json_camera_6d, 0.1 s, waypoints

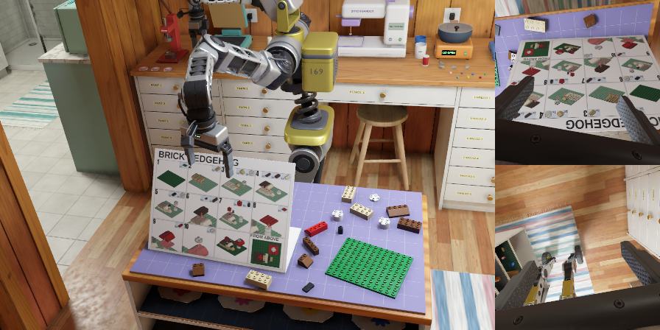R -203 -518 2206, 8 84 54, 25 -55 80, 110. L -95 2 1284, 10 78 61, -83 -27 48, 110. Base. Camera 1019, -8 -83 -55
{"right": {"position": [-0.203, -0.518, 2.206], "rotation": [-0.966, -0.071, 0.249, 0.246, -0.545, 0.801], "gripper": 0.110}, "left": {"position": [-0.095, 0.002, 1.284], "rotation": [-0.543, 0.559, -0.627, -0.834, -0.272, 0.480], "gripper": 0.110}, "base": [0.000, 0.000, 0.000]}

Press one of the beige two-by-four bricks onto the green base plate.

{"right": {"position": [-0.204, -0.518, 2.206], "rotation": [-0.966, -0.071, 0.249, 0.246, -0.546, 0.801], "gripper": 0.110}, "left": {"position": [-0.083, 0.011, 1.270], "rotation": [-0.524, 0.566, -0.636, -0.846, -0.258, 0.467], "gripper": 0.110}, "base": [0.000, 0.000, -0.001]}
